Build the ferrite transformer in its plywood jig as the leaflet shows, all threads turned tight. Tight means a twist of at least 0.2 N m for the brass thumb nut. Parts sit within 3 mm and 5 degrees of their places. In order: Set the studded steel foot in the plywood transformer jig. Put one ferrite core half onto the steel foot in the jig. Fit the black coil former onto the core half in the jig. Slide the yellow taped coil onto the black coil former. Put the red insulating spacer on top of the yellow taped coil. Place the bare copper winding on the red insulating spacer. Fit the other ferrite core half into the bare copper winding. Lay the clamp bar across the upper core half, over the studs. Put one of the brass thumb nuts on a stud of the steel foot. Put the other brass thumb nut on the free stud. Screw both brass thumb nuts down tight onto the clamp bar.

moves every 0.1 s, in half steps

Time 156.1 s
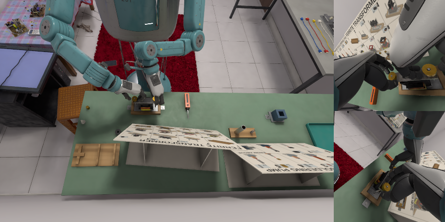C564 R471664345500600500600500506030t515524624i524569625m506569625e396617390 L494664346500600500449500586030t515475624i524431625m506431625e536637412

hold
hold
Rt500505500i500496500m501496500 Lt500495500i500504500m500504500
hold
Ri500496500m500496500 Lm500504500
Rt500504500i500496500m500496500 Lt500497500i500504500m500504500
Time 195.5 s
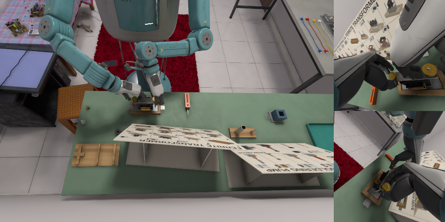C564 R470665345500600500600500506030t515524625i524569625m506569625e396617389 L494665346500600500450500586029t515475624i524431625m507431625e543631406

hold
Rt500505500i500497500m501498500 Lt500497500i500503500m500502500
Rt500507500i500495500m501496500 Lt500495500i500505500m500504500
Ri500495500m500496500 Lt500495500m500504500
Rt500501500i500496500m500495500 Lt500499500i500504500m500504500
Rt500504499i500499500m499500500 Lt500496499i499501500m500501500
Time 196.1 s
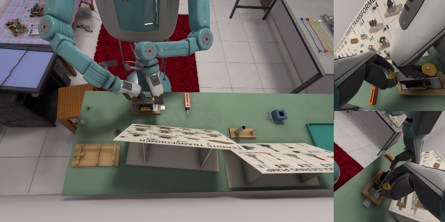C564 R470665345500600500600500506021t515528625i524564626m506564625e395617389 L494665346500600500450500587021t515472625i524436625m507436625e543631406

Rt501511497i499496499m500497499 Lt501487496i499505498m500504498
Rt502518494i499493497m500495497 Lt502479493i498508497m499507497
Rt502518494m500494497 Lt502477492i499509497m499508496
R503498500500506500500i499492498m500494498 L502498499500506500500t503477492i499510497m499508497
R503498500500542500500t502519494i498490498m499493498 L502498499500540500500i499511497
R502498499500580500500t502521493i498489497m499491497e463530531 L500498497500580500500t503477492m500509497
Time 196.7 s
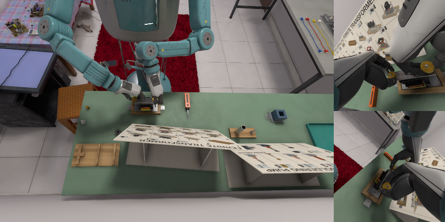C564 R470665345499600500600501494017t515531624i524563625m506564624e393618390 L494665346500600500460500592016t516468624i524437625m505437624e546630406

R500500500500600500500t502520493i498491497m499492497 L502498499500600500500t502479493
R502500499499604498500t503517494i499492497m500493497 L502498499500604500500t501481494i498510497m501508497
R502500499499606498500t503515496i499494498m500494498 L502500499500608500500t500483494i498509497m500507497e579454503
R502500499499610498500t503514496 L500500500501612502500t499486496i498508498m500505498
R500498497500610500500t503513496m500495498 L500500500500610503500t499487496i498506498m500504498e545440482
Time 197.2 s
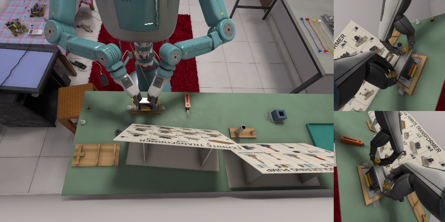C564 R470665345500600501554500416017t514531624i524562625m506563624e393628399 L495665346501600501551499586016t516468624i524437625m506438624e566620408

R500498497500604500500i499495498 L499500498500604503500t499488496
R500498497498598501500t503512497m500496499 L500498497501598502500t499489497i499505498m501503499
R500498497498596501500i499496499 L500498497501596502500i499506498
R500498497500594503500 L499498498500592503500t499487496i499507498m500505498
R499498498500566503500 L497498500500564503500
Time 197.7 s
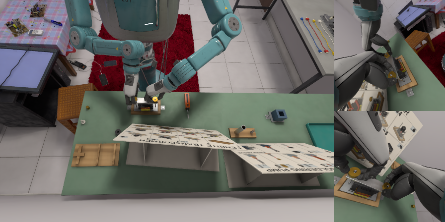C564 R471665345501600500468500405017t514531624i524562625m506563625e415634402 L495665346501600500599499515017t516469624i524437625m506437624e564611400

Rt503511497 L497498500500528503500
Rt503510498m500497499
R500500500501500502500t503509498i499496499
R500500500i499497499m500498499
Rt503507498 Lt500489497i499506499m500504499
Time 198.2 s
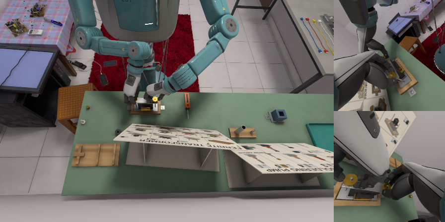C564 R471665345500600500457500410018t514531624i524563625m506564625e419633402 L495665346499600500600501503017t516469624i524437625m506437624e562611399

R499498498500500500500t501503499i500499499m500499499 Lt500495499i500502500m500502500
Rt500499500i501500500m500499500 L497496500499500498500t500501500i500499500m500499500
R499496498t500499500i500501500m500501500 L500494500t500501500
R500494500t500499500i500502500m500502500 L500494500t500501500i500498500m500498500
R501490502500490500500t500499500i500503500m500503500 L502490499500490500500t500501500i500497500m500497500
R501486502500474500500t500496499i500505500m500505500 L500486500500474500500t500503500i500496500m500496500
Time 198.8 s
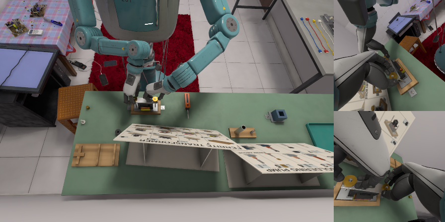C564 R471664345500600500457500410022t514528625i524564625m506565625e418633402 L494663346500600500600500503022t516472624i524435625m506436625e563611399

R498488501500446500500m500503500e445496491 L501490502500446500500i500498500m500498500
R500494500500418500500t501497500e420492489 L501496502502420499500t500503500i500498500m500498500e533522535
R500498500501404502500m501501500 L501498502500404500500e521538540
R500500500503398500500t501500500 L500500500500398500500m500498501
R500500500502396499500i500501500 L500500500498398501500
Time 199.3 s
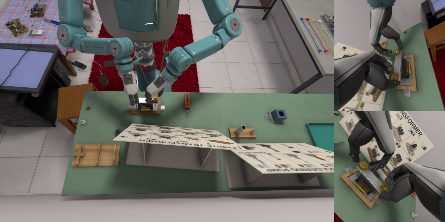C564 R471662345499600500528500404030t515524624i524568625m506569625e400630399 L495662346501600501573499569029t515475624i524431625m506432625e569616406

R498500501500392497500 L497500500498392501500
R498500501502388499500 L499500498500386500500
R499500498502388499500 L499500498500386500500
R500500497503390497500 L502502499499388498500
R500504497502406496500e521462466 L500506500500406497500
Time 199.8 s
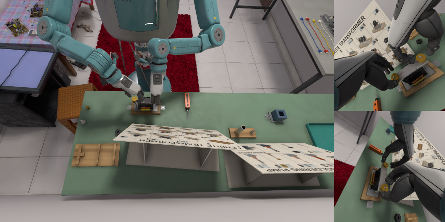C564 R470662345499600500596501471030t515524624i524569625m507569625e391620393 L495661345499600500482500598029t516475624i524431625m506431625e553628407

R502510499500428497500 L500512503500428497500
R500514500502458499500 L500516503500458497500
R501512502 L500514503502484499500
R500508500 L500510500
hold
